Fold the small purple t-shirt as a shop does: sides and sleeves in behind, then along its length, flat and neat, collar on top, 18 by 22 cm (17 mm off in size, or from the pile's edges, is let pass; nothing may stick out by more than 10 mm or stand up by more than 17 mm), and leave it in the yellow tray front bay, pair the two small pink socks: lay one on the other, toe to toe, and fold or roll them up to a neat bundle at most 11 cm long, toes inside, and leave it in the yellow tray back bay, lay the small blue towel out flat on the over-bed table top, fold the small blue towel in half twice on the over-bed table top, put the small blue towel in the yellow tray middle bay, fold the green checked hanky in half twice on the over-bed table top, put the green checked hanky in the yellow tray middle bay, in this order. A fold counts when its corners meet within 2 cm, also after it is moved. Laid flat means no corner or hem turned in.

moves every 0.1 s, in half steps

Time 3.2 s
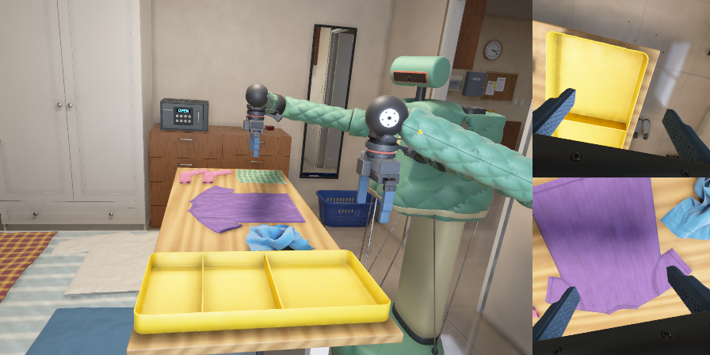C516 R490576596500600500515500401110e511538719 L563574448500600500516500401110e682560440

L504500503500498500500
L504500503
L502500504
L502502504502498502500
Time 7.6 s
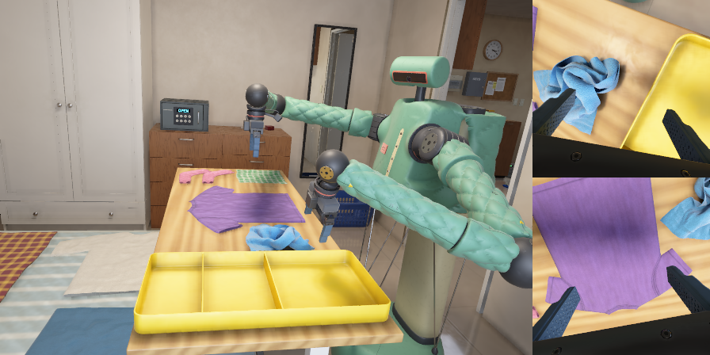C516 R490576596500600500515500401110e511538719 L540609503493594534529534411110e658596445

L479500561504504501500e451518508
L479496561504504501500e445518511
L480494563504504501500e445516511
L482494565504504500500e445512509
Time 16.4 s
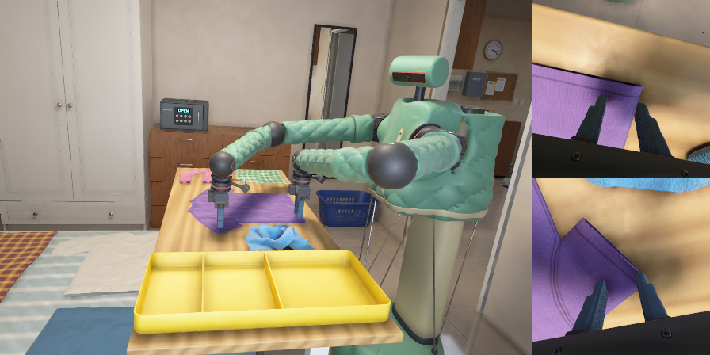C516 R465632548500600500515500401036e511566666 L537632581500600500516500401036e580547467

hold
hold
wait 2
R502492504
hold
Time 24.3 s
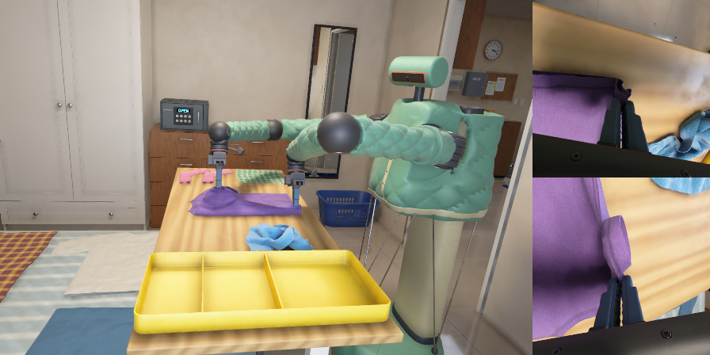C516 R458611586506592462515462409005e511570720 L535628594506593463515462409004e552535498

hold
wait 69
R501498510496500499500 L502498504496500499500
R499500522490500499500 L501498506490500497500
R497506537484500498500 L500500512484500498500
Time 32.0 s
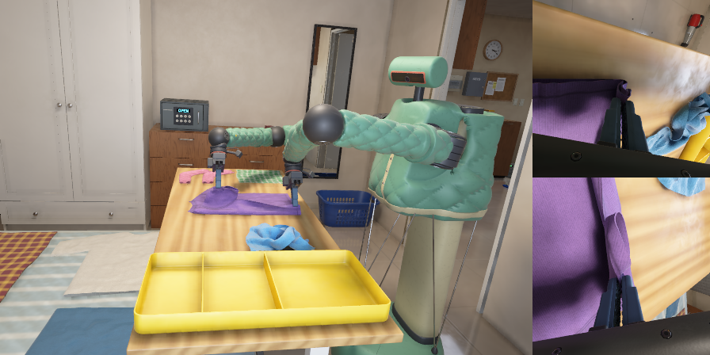C516 R456616599509582444513443419005e517581736 L535629598509582444513443419004e543532513

R497528541479500497500 L501504510479500497500e471474574
R498532534481500496500 L501506508481500496500
R497532525484500498500 L501506506484500498500
R496532519486500498504 L500508504488500500500e483504542
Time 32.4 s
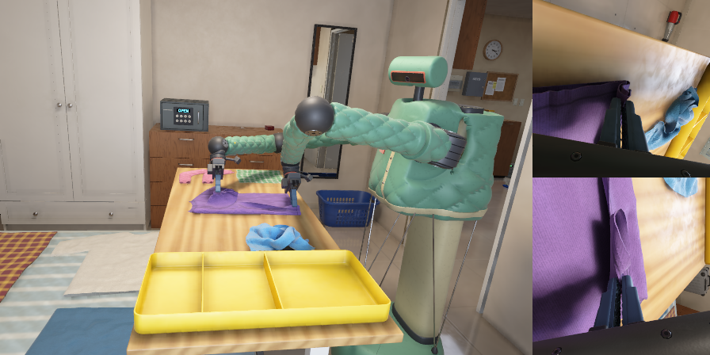C516 R455623607511574433512432427005e523591745 L534631600511574433511432427004e538528526

R500532516490500499500 L500508504490500499500e485492544
R502532514494500499500 L502506504494500499500e489488542
R501528510 L502506502e494492529
R500526504498500500500 L502506500500500500500e496498517
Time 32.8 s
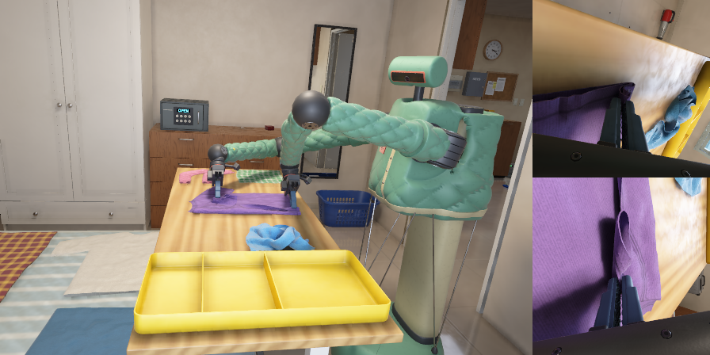C516 R455630609511570430511429430004e526596747 L534633601511571430511429430004e536524534

R500522502 L502504498
R502514500 L502502500
R502508498 L502500500
hold
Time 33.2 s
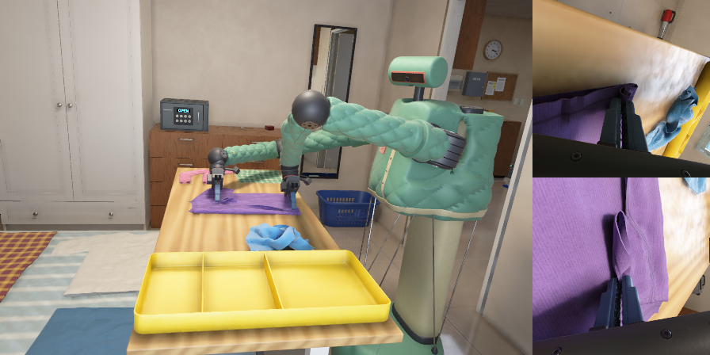C516 R454634610511570430511429431005e527599748 L534634601511571430511429430004e536524535

hold
hold
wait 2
L503498496
R503496496
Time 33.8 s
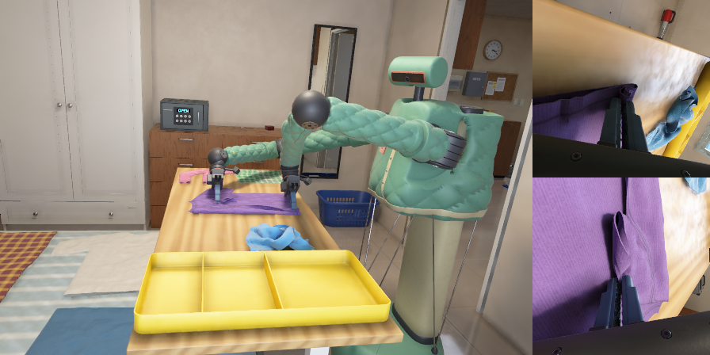C516 R454634610511570430511429431005e527599747 L534634600511571430511429430004e536524535

hold
hold
R502498500
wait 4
R503494494
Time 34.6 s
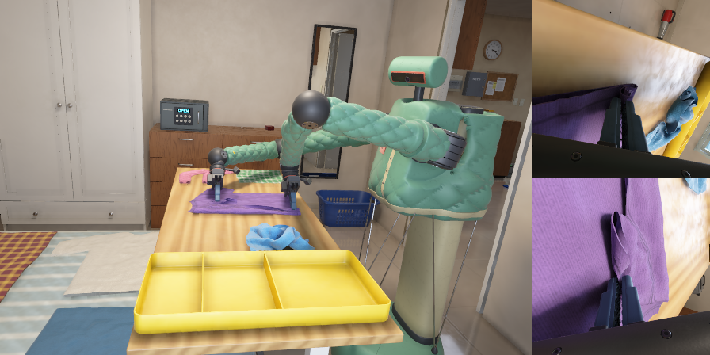C516 R454634609511570430511429431005e527599747 L534634600511571430511429430004e536524534

R503494492
R503496490e492498481
R504498487
hold
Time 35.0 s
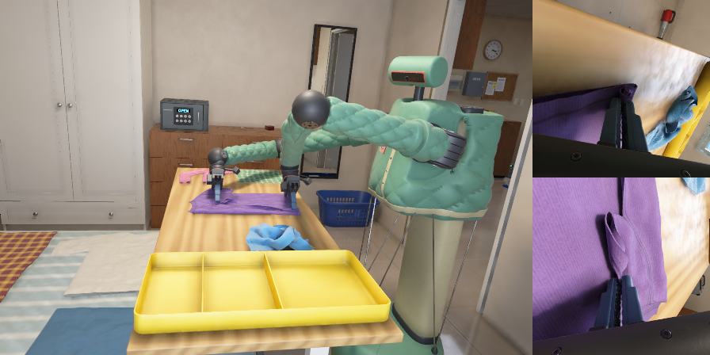C516 R455633608511570430511429431004e526597746 L534634600511571430511429430004e536524535

hold
hold
hold
R502494498502500500520 L502494498500500500520
R501490496 L502492498
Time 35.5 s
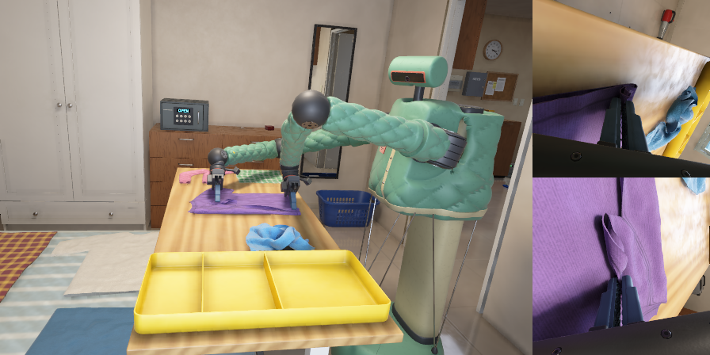C516 R455633607511570430511429430012e526597746 L534634600511571430511429430004e536524534

R503488496 L503490496
R504494498 L501490496
R502492500 L502494500
R500492502 L500494504
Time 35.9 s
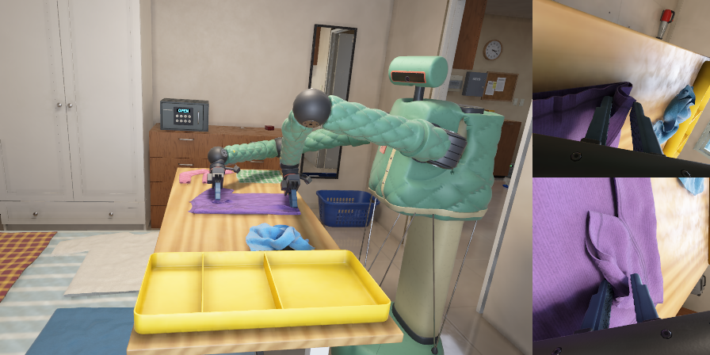C516 R455632607511571430511429430024e526597746 L534632600511571430511429430024e537523534

R499492508 L501494510
R500494514 L500494516
R499494522 L499496522
R498494529 L498496529
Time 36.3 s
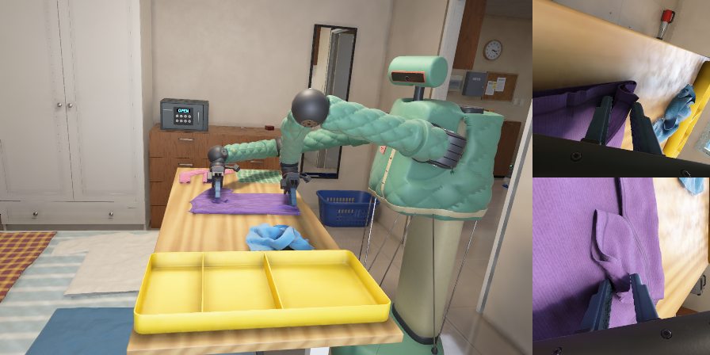C516 R454631610511571430511429430024e526596748 L534632603511571430511429430024e536523537

R496492535502500502500 L498494534504500501500
R497490539508500501500 L497490539508500501500
R495486543516500502500 L495486541514500502500
R496482545521500503500 L496484545521500503500
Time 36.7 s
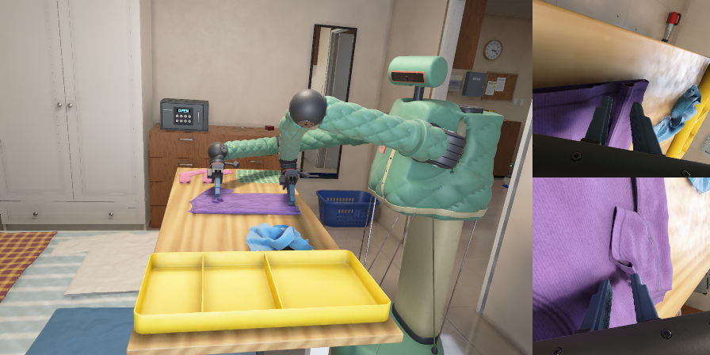C516 R453630619511575434512434426024e527593753 L532630612511575434511434426024e535524540

R494478547527500505500 L494480549527500505500
R494474549531500506500 L494476549531500506500
R495476543531500506500 L495478541531500506500e507506473
R496482535529500504500 L498482532527500505500
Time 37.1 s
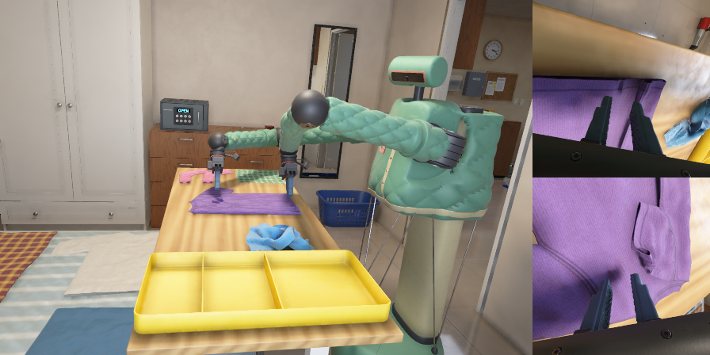C516 R451626629507587451514451414024e526583755 L531626622507587452514451414024e536524535

R499488520 L499490520516500502500
R501494506506500501500
R502500500502500500500 L502498502502500500500
hold
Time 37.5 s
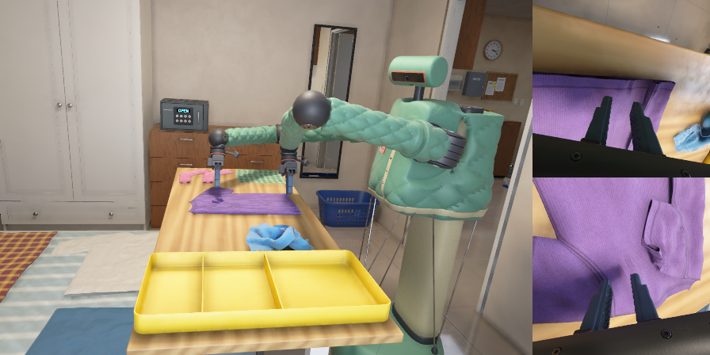C516 R451625632506591458514457411024e525579755 L530625625507591458514458411024e537524533

hold
hold
L502498498
R504496498
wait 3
R502496504502500500510 L502496502502500502510
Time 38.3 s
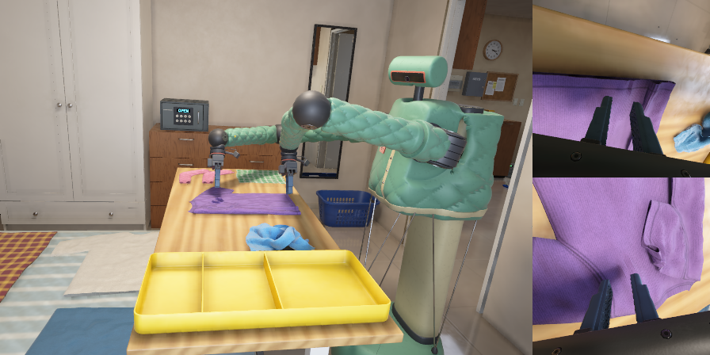C516 R451625632507591458514457411024e525579755 L530625625507591458514458410024e537524533

R501496510506500501500 L501496508506500501500
R499496520512500502500 L500498516512500502500
R496496531519500504500 L497498527519500504500
R494496547525500505500 L495498541525500503500
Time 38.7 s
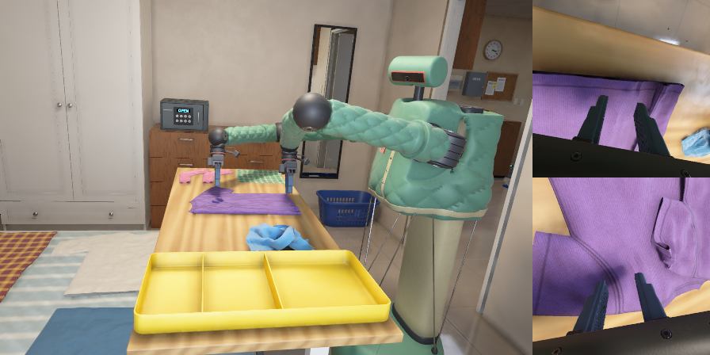C516 R450625636505594466515465407034e525577755 L530625629505594466515466407034e537526531

R494498561529500504500 L493498553529500504500
R491502570533500504500e496468500 L492504564531500506500
R491510572533500504500 L492510565531500506500e493544495
R492518565527500505500 L493518559529500504500e492544503
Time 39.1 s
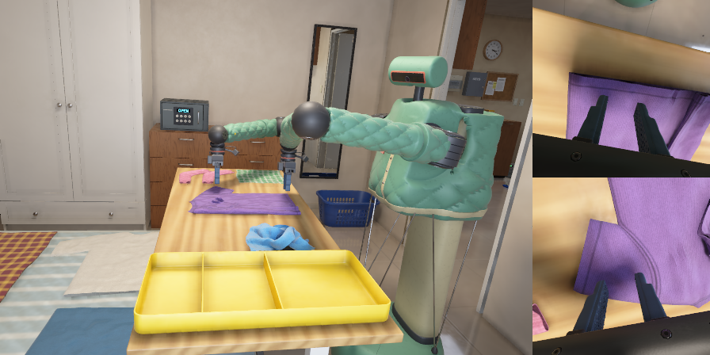C516 R448626651502599488516488402034e525569758 L527626642502599487515487402034e536533529

R495526553521500503500 L494524551523500503500
R496520535514500502500 L496520535514500502500
R498510518508500503500 L500510518508500501500
R501502508504500501500 L501502508504500501500
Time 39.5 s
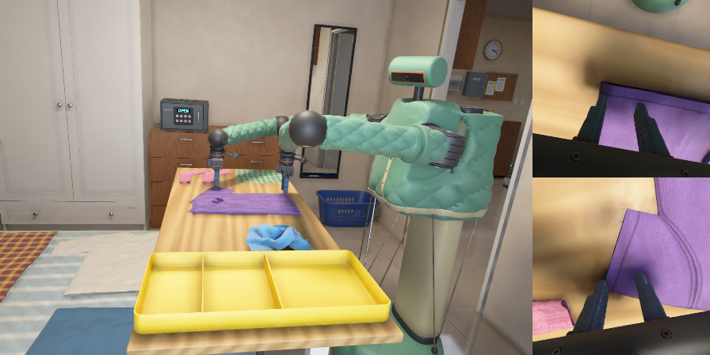C516 R447631660500600499516499401034e526569759 L526631650500600499516499401034e535539531

hold
hold
hold
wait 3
R500496498
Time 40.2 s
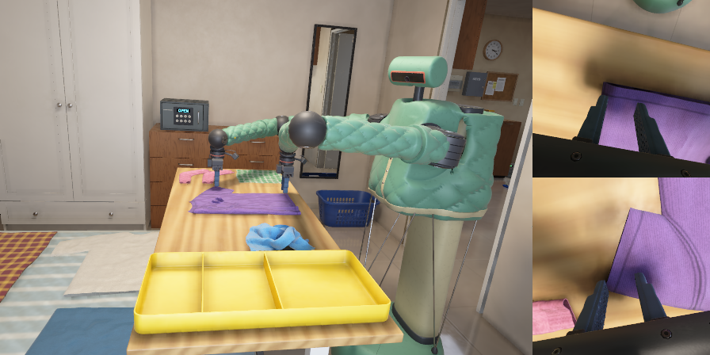C516 R447631660500600499516499401034e526569759 L526631651500600500516500401034e535539531

hold
hold
hold
R502506500500500500497 L500506502500500500497
R500514500 L501516506
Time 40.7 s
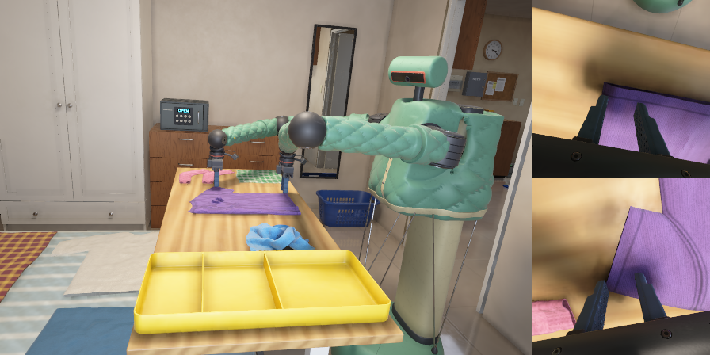C516 R446632660500600499516499401034e526569759 L526632651500600500516499401034e535540531

R498518500 L499520506
R498516500 L499516504
R500512500 L500512502
R502506500 L502508502
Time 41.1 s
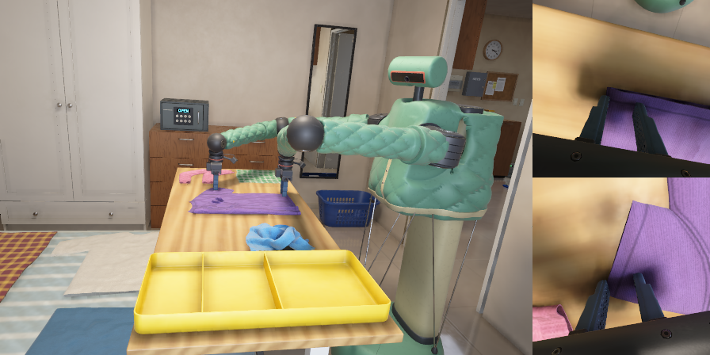C516 R445636660500600499516499401031e526571759 L525636652500600499516499401031e534543533

R504502498 L502506500
R504504498
hold
R502504500500500500497
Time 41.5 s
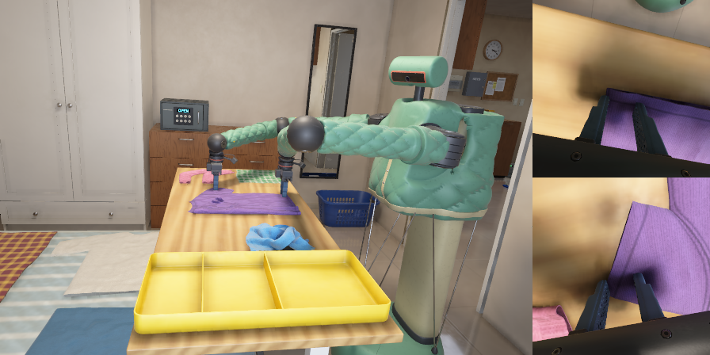C516 R446636660500600499516499401032e526571758 L525637652500600499516499401031e534543533

R502504500500500500490
R504504500500500500490
R504504498500500500509
hold
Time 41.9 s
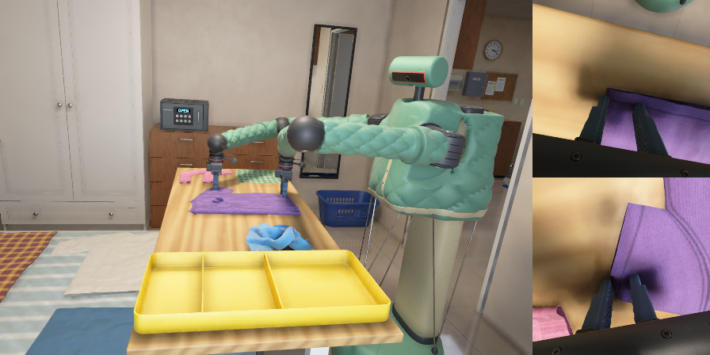C516 R445636660500600499516499401022e526571759 L525637652500600499516499401031e533543533

hold
hold
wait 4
R504504498500500500497 L502502498502500500497
L503502496
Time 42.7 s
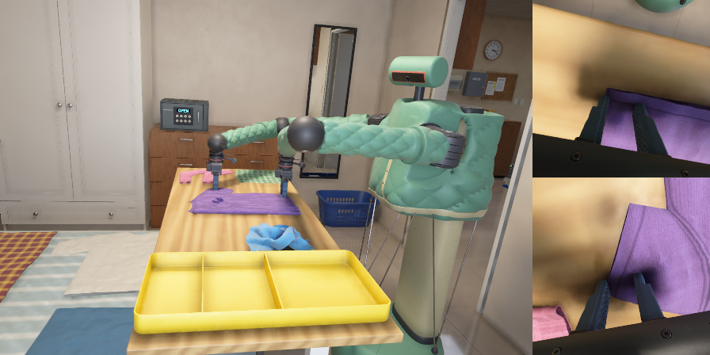C516 R446636660500600499516499401031e525571758 L525637652500600500516500401031e534544533

R503504496
R503504496500500500497 L503502496500500502497
R503502496 L503502496
R503502496500500500497 L503502496500500500497
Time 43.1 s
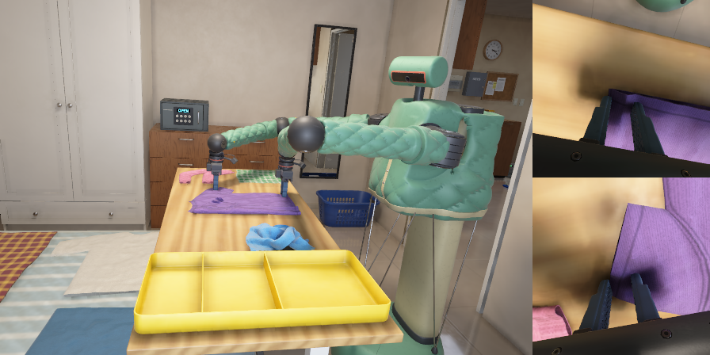C516 R446636660500600500516500401026e525571758 L526637652500600500516500401026e534543532

R505504493 L503502496
R505504493500500498497 L503502496502500500497
L503502494
R503502496500500500497 L503502494500500500497
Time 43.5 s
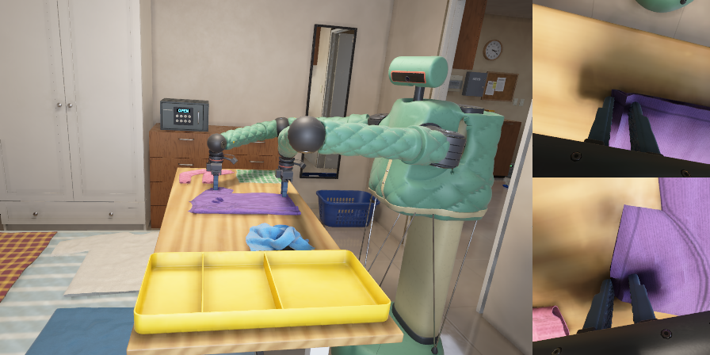C516 R446636659500600500516500401020e525571757 L526637651500600500516500401020e534544531

R503502496
R503504496500500500497 L503502496500500500497
L503502494
R503502496500500500497 L503502494500500500497
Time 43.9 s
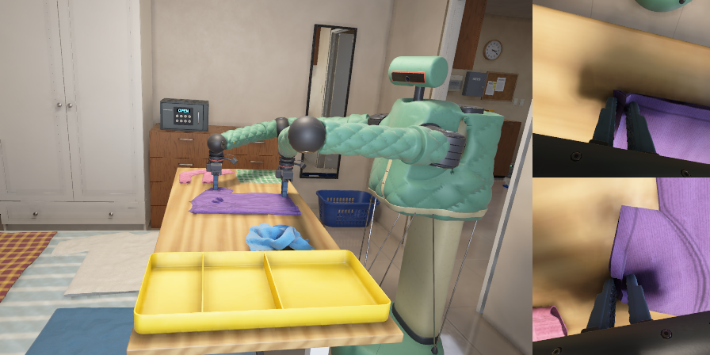C516 R446636659500600500516500401015e525571757 L526637650500600500515500401014e534543531

R505502495
R505504495500500500497 L501502496500500500497
R503504496 L503502494
R503502496500500500497 L503502494500500500497
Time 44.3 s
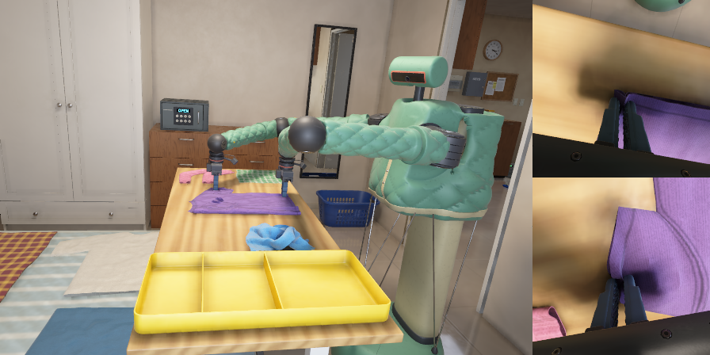C516 R446636658500600500516500401009e525571757 L526637650500600500515500401007e534543530

hold
R504504498500500500497
hold
hold
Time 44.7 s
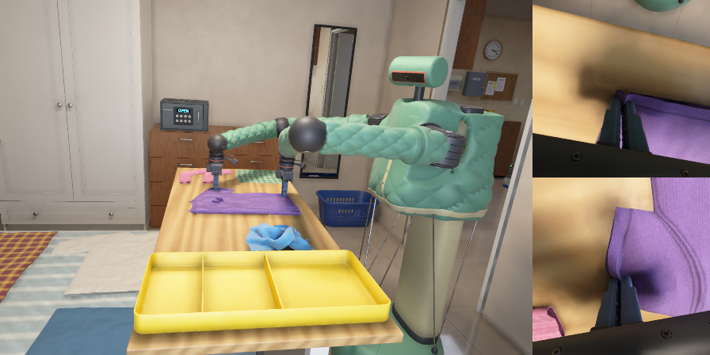C516 R446636657500600500516500401003e525571757 L526637649500600500515500401005e534543530

R504494500 L502498498
R504484498 L502494498
R503474496500500500504 L501490496
R503464494 L503484496
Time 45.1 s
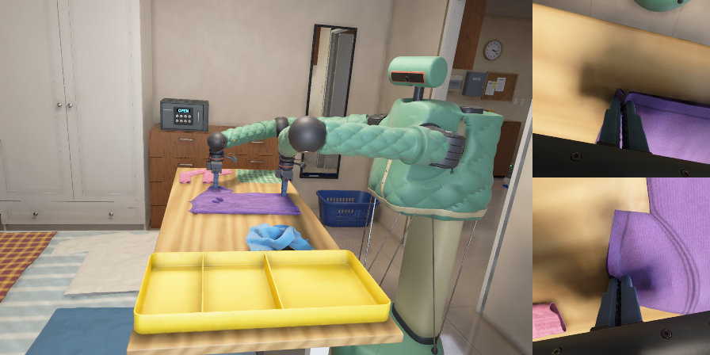C516 R446633657500600500516500401003e524570757 L526636649500600500515500401005e535543530

R505454489 L505480495e501494496
R506448483 L505478493e503490492
R507450477 L505480489
R506452469 L504480487502500500500
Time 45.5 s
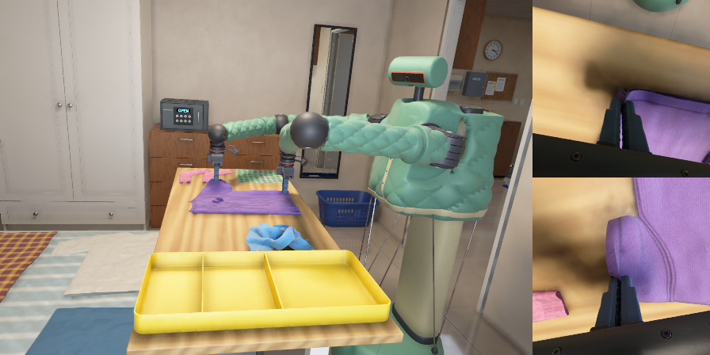C516 R447623653500600500516500401003e523566755 L526632648500600500515500401005e536540528

R507452461504500500500 L502480486504500500500
R509458457510500501500 L504482483508500501500
R510460450514500502500 L506484481514500502500
R509464446517500504500 L505486479517500504500
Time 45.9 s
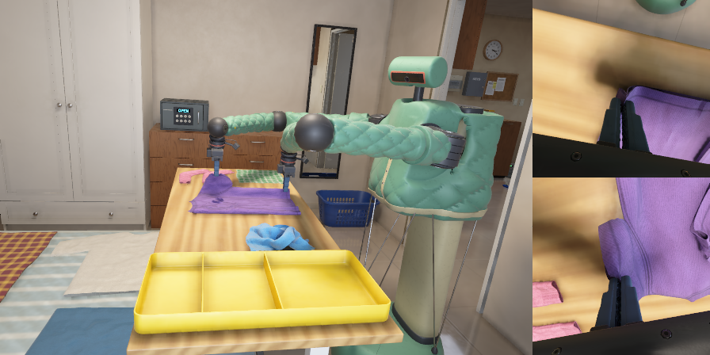C516 R448614644499600507516507402003e519561747 L527628644499600508515508401005e539540521

R511470444521500503500 L505486477521500503500
R513476444523500503500 L507490479523500503500
R513482442523500503500 L505492479523500503500
R511486444523500503500e477478412 L505492479523500503500e533530439
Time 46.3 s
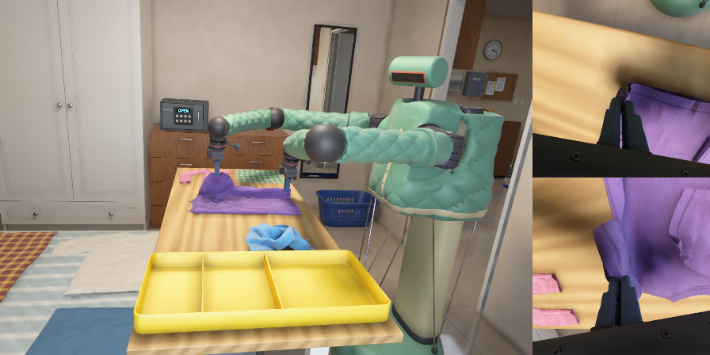C516 R450610631497597524515524404003e513556732 L527626640496597524515524404005e545545507

R510490448521500503500e479464412 L506494481521500503500
R510494454519500504500e484458417 L506496483519500504500
R510496467515500504500e490464435 L504498487514500502500
R505498477510500503500e494478448 L503500492510500501500
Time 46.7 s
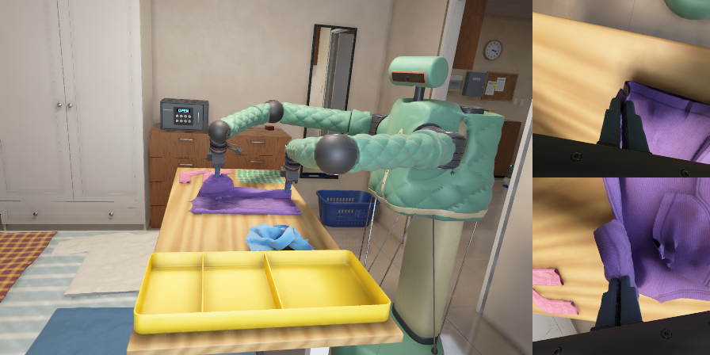C516 R452610622494593536514536408003e510546717 L528626636495593536514536408005e551549496

R502498488 L502500498506500501500
L502498500
hold
hold
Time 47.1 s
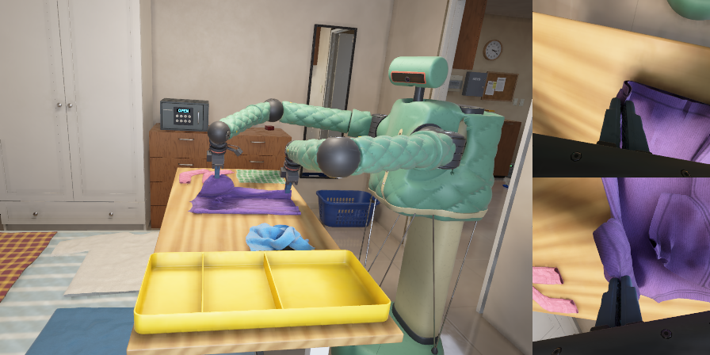C516 R452610621494593537515537408003e510544714 L528626635494593537514538409005e553551494

hold
hold
R502498502 L502498504
R502498504
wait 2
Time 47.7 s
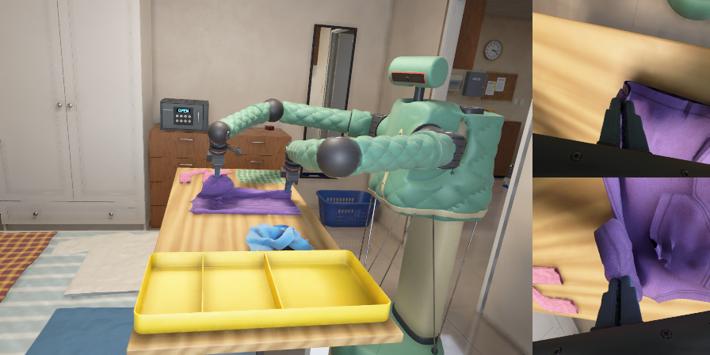C516 R452610621494593537515537408003e510544715 L528626636494593537514538409005e553551494

hold
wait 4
R505500491504500501500e496496470 L502498498504500501500
R505502479510500501500e496486448 L503498494510500501500
R508504465516500502500e494478422 L504500487516500502500
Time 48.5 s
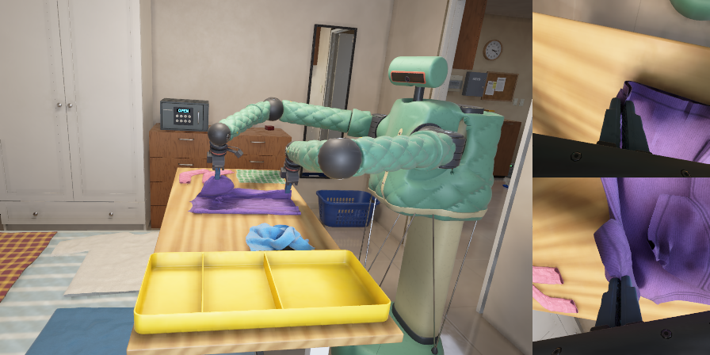C516 R452611619494591540515540410003e510541710 L528626635494591540514541410005e554552492

R508508455521500503500e496472402 L504502483521500503500
R512514450523500505500e500464387 L506504481523500503500
R510516452523500505500e505466382 L506506481523500503500
R509522459521500503500e506490390 L504508485523500503500
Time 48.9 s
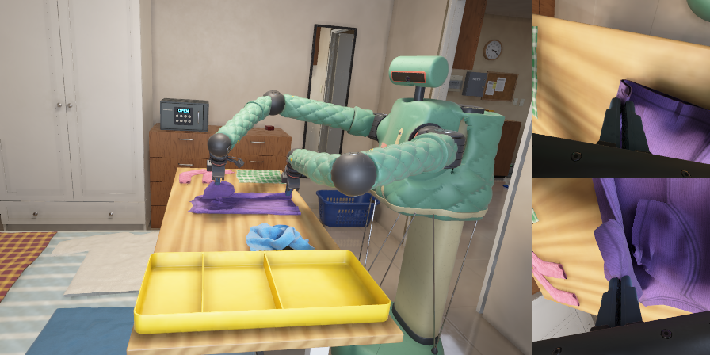C516 R454614609492583555513555418003e510532690 L529628631492584554513555417004e563560482

R507526463519500504500e504520403 L505508489521500503500
R506528471517498504500 L503508492517500504500
R507530475516498502500 L503510494515500504500
R505532479514500502500 L503510494514500502500
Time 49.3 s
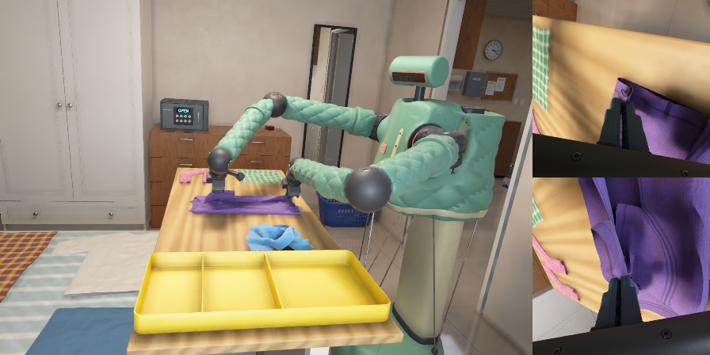C516 R455621602490575565512566426003e511535674 L529630628490575565511566426004e571567475

R506532483510500503500 L503510496512500502500
R504530487506500501500 L504508498508500501500
R503528494 L504508501
R504526498 L502508502
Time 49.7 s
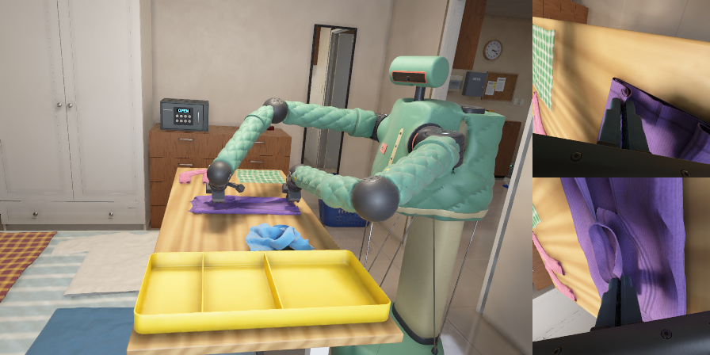C516 R456628598490571570512570430003e512540667 L529632627489571570511571430004e574571472

R502520500 L502506502
R502512500 L502504502
R502506502
hold
